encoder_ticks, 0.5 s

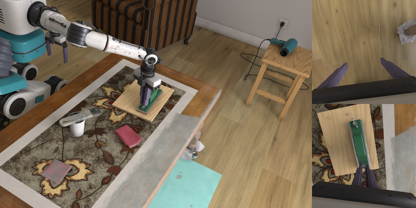R joints 59 121 -88 78 112 -70 -32, 112 -738 581, 1 0 -100, -26 -96 0, 12. L joints 32 17 -62 98 36 -98 62, 368 58 374, 0 0 -100, 0 -100 0, 128. Torso joints 35. Base. Camera -886 -1222 1528, 70 30 -65, 48 -87 12
2719,3425,1052,2930,3321,1252,1687,12,2409,2245,1345,3161,2458,936,2752,128,35,0,0,2048

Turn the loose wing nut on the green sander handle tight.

2761,3412,1024,2921,3299,1246,1356,12,2409,2245,1345,3161,2458,936,2752,128,35,0,0,2048
